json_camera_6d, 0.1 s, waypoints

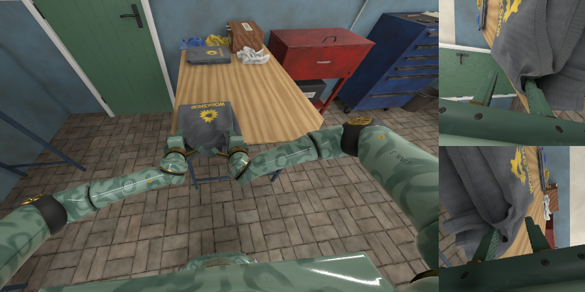R 48 -36 613, -10 -52 85, -1 -85 -52, 43. L -159 -35 606, -11 -52 85, 3 85 53, 46. Base. Head -5 52. Camera 1302, 0 -61 -79
{"right": {"position": [0.048, -0.036, 0.613], "rotation": [-0.995, 0.064, -0.083, -0.011, -0.852, -0.524], "gripper": 0.043}, "left": {"position": [-0.159, -0.035, 0.606], "rotation": [0.994, -0.082, 0.075, 0.030, 0.849, 0.528], "gripper": 0.046}, "base": [0.000, 0.000, 0.000], "head": [-0.089, 0.908]}

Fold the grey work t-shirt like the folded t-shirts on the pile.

{"right": {"position": [0.049, -0.036, 0.614], "rotation": [-0.995, 0.064, -0.083, -0.011, -0.852, -0.524], "gripper": 0.043}, "left": {"position": [-0.159, -0.034, 0.608], "rotation": [0.994, -0.080, 0.074, 0.030, 0.854, 0.520], "gripper": 0.046}, "base": [0.000, 0.000, 0.000], "head": [-0.106, 0.907]}
